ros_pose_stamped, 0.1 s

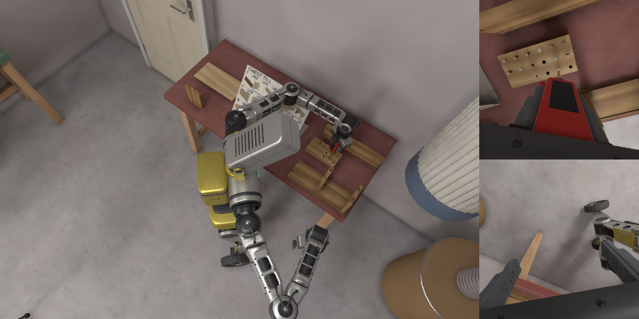R 297 -279 202, -1 0 -100, -100 6 1, 110. L 541 184 186, 0 0 -100, 26 -97 0, 42. Base. Camera 4 -500 1580, 3 43 -90, 99 -11 -2
right_pose: {position: {x: 0.2974, y: -0.2791, z: 0.2019}, orientation: {x: 0.686, y: -0.727, z: -0.006, w: 0.004}}
right_gripper: {position: 0.1100}
left_pose: {position: {x: 0.5408, y: 0.1838, z: 0.1865}, orientation: {x: -0.991, y: -0.131, z: 0.000, w: 0.000}}
left_gripper: {position: 0.0418}
base: {forward: 0.0000, left: 0.0000, turn_left: 0.000}

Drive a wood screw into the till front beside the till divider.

right_pose: {position: {x: 0.2972, y: -0.2792, z: 0.2020}, orientation: {x: 0.686, y: -0.727, z: -0.006, w: 0.003}}
left_pose: {position: {x: 0.5403, y: 0.1838, z: 0.1832}, orientation: {x: -0.991, y: -0.131, z: 0.000, w: 0.001}}
left_gripper: {position: 0.0319}
